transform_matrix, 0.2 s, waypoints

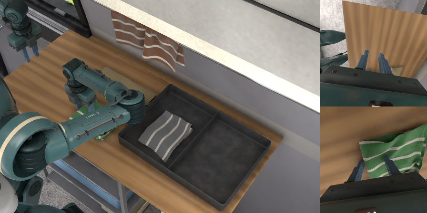R 392 -44 18, 0 -8 -100, -1 -100 8, 59. L 388 198 159, 1 0 -100, 100 -9 1, 30. Base. Camera -254 -878 1290, 50 38 -78, 60 -80 0
right matrix: 1.000 -0.010 -0.001 0.392 -0.010 -0.997 -0.075 -0.044 0.000 0.075 -0.997 0.018; gripper: 0.059
left matrix: 0.089 0.996 0.010 0.388 0.996 -0.089 -0.001 0.198 0.000 0.010 -1.000 0.159; gripper: 0.030
base: 0.000 0.000 0.000

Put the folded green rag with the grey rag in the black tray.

right matrix: 1.000 -0.010 -0.001 0.392 -0.010 -0.997 -0.075 -0.044 0.000 0.075 -0.997 0.015
